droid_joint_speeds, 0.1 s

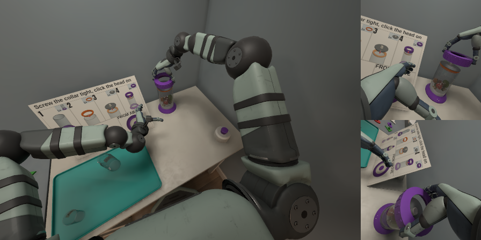R joints 126 11 14 58 -20 -48 -41, 650 -127 231, -1 0 -100, 56 83 -1, 81, tips 13 -14 102, 18 94 102, 3 94 104, -11 92 102. L joints 101 25 67 123 34 68 38, 519 -28 161, 48 -78 -41, -85 -52 0, 81, tips 13 31 89, 18 -111 90, 3 -111 91, -11 -111 88. Torso joints 669. Base. Head -20 54. Camera 124 -26 612, 55 -20 -81, -34 -94 0

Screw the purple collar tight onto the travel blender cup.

[-0.47, -0.05, 0.16, -0.68, -0.04, -0.30, -0.08, 0.01, 0.000, 0.000, 0.000, 0.000, 0.000, 0.000, 0.000, 0.000, 0.000, 0.000, 0.000, 0.000, -0.92, -0.80, 0.54, -0.80, 0.40, 0.83, 0.01, 0.00, 0.000, 0.000, 0.000, 0.000, 0.000, 0.000, 0.000, 0.000, 0.000, 0.000, 0.000, 0.000, 0.002, 0.000, 0.000, 0.00, 0.00, 0.00]
